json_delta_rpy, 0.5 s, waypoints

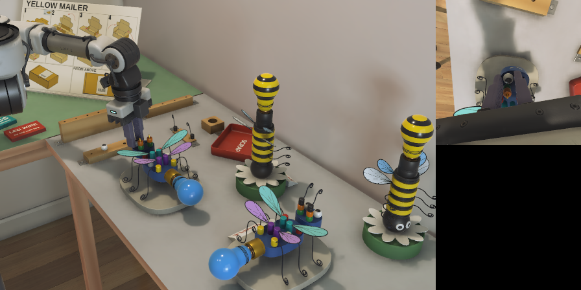R 544 35 863, 7 1 -100, 93 36 7, 21. Base. Camera 31 -945 1493, 53 68 -51, 79 -62 0

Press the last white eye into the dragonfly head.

{"arm": {"position": {"x": -11.7, "y": 68.0, "z": 12.1}, "rotation": {"roll": -0.3, "pitch": 2.0, "yaw": -18.8}, "grip": 0.24}, "base": {"forward": 0.0, "left": -0.1, "turn_left": 0.0}}
